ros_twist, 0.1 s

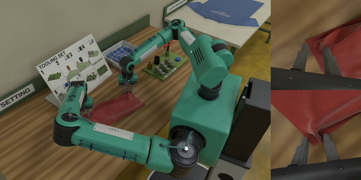R 525 -225 20, 0 0 -100, 83 56 0, 30. L 654 56 25, 1 0 -100, -87 -49 0, 30. Base. Camera 27 687 1023, 32 -65 -69, -90 -44 -1

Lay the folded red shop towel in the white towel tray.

right_twist: {linear: {x: 0.008, y: -0.010, z: 0.044}, angular: {x: 0.00, y: 0.00, z: 0.00}}
right_gripper: {position: 0.030}
left_twist: {linear: {x: 0.013, y: 0.006, z: 0.045}, angular: {x: 0.00, y: 0.00, z: 0.00}}
left_gripper: {position: 0.030}
cmd_vel: {linear: {x: 0.000, y: 0.000}, angular: {z: 0.00}}
